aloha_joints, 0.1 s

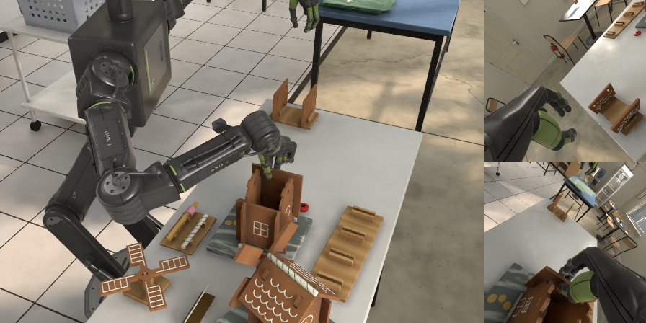R joints 56 63 -46 106 103 -74 -39, 438 -231 177, 2 5 -100, 26 96 5, 2, tips 15 38 125, 24 54 126, 6 55 126, -10 43 56, -22 42 51. L joints 105 81 -86 97 103 -72 -14, 462 404 286, 0 1 -100, -86 51 0, 30, tips 15 -24 124, 24 -70 126, 6 -69 125, -10 -40 66, -21 -39 60. Torso joints 460. Base. Camera 525 -1228 954, -12 79 -60, 99 15 0
[1.841, 1.416, -1.505, 1.697, 1.795, -1.263, -0.239, 0.31, 0.015, -0.024, 0.124, 0.024, -0.070, 0.126, 0.006, -0.069, 0.125, -0.010, -0.040, 0.066, -0.021, -0.039, 0.060, 0.972, 1.094, -0.802, 1.850, 1.799, -1.298, -0.684, 0.02, 0.015, 0.038, 0.125, 0.024, 0.054, 0.126, 0.006, 0.055, 0.126, -0.010, 0.043, 0.056, -0.022, 0.042, 0.051, 0.460, 0.000, 0.000, 0.000]

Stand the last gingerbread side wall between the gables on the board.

[1.841, 1.416, -1.505, 1.697, 1.796, -1.263, -0.239, 0.32, 0.015, -0.024, 0.124, 0.024, -0.070, 0.126, 0.006, -0.070, 0.125, -0.010, -0.040, 0.065, -0.021, -0.039, 0.060, 0.963, 1.093, -0.804, 1.847, 1.796, -1.293, -0.695, 0.00, 0.017, 0.054, 0.119, 0.022, 0.046, 0.123, 0.006, 0.047, 0.122, -0.010, 0.043, 0.056, -0.021, 0.042, 0.051, 0.460, 0.000, 0.000, 0.000]
